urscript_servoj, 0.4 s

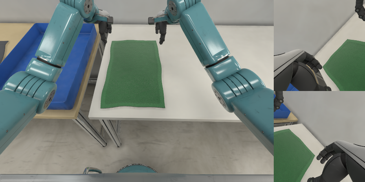R joints 65 7 -34 76 17 -83 27, 668 -101 999, 10 1 -99, 99 9 10, 52, tips 15 13 124, 21 80 125, 4 80 125. L joints 64 10 -29 76 20 -82 20, 673 135 998, 10 -2 -99, -99 13 -10, 51, tips 15 -14 124, 21 -80 125, 4 -80 125. Torso joints 299. Base. Head 0 56. Camera 141 0 1343, 56 0 -83, 0 -100 0
servoj([1.1405, 0.1239, -0.5958, 1.3242, 0.2984, -1.4477, 0.4671]) # right
rq_move(117) # right
set_thumb([0.015, 0.013, 0.124]) # right
set_index([0.021, 0.080, 0.125]) # right
set_middle([0.004, 0.080, 0.125]) # right
servoj([1.1156, 0.1707, -0.5130, 1.3344, 0.3457, -1.4306, 0.3467]) # left
rq_move(119) # left
set_thumb([0.015, -0.014, 0.124]) # left
set_index([0.021, -0.080, 0.125]) # left
set_middle([0.004, -0.080, 0.125]) # left
set_torso([0.299])
set_base([0.000, 0.000, 0.0000])
set_head([0.0013, 0.9787])

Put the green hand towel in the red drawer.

servoj([1.1177, 0.1037, -0.5413, 1.3934, 0.2451, -1.4897, 0.4398]) # right
set_middle([0.004, 0.081, 0.125]) # right
servoj([1.0986, 0.1587, -0.4695, 1.4060, 0.3070, -1.4697, 0.3314]) # left
set_torso([0.257])
set_head([0.0013, 0.9762])
